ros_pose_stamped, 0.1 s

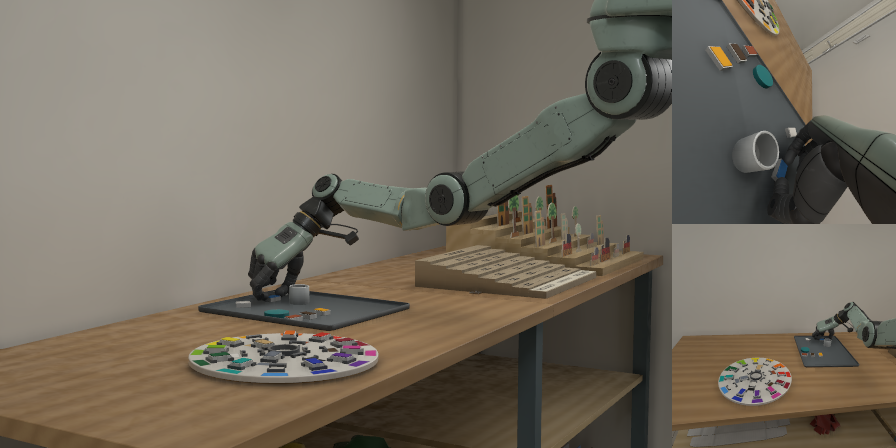R 852 -9 9, 38 -5 -92, 13 99 0, 12, tips 23 34 129, 24 77 131, 8 53 81, -13 49 73. Base. Camera -444 1566 364, 58 -81 -10, -82 -58 0
pose: {position: {x: 0.8519, y: -0.0087, z: 0.0092}, orientation: {x: 0.064, y: 0.978, z: -0.013, w: 0.197}}
gripper: {position: 0.0122}
thumb: {thumb_x: 0.0226, thumb_y: 0.0338, thumb_z: 0.1289}
index: {index_x: 0.0236, index_y: 0.0772, index_z: 0.1308}
middle: {middle_x: 0.0083, middle_y: 0.0530, middle_z: 0.0813}
ring: {ring_x: -0.0133, ring_y: 0.0487, ring_z: 0.0729}
base: {forward: 0.0000, left: 0.0000, turn_left: 0.000}

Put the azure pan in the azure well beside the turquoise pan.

pose: {position: {x: 0.8520, y: -0.0087, z: 0.0151}, orientation: {x: 0.064, y: 0.978, z: -0.013, w: 0.197}}
gripper: {position: 0.0000}
thumb: {thumb_x: 0.0229, thumb_y: 0.0384, thumb_z: 0.1262}
index: {index_x: 0.0241, index_y: 0.0712, index_z: 0.1282}
middle: {middle_x: 0.0083, middle_y: 0.0530, middle_z: 0.0784}
ring: {ring_x: -0.0133, ring_y: 0.0496, ring_z: 0.0708}
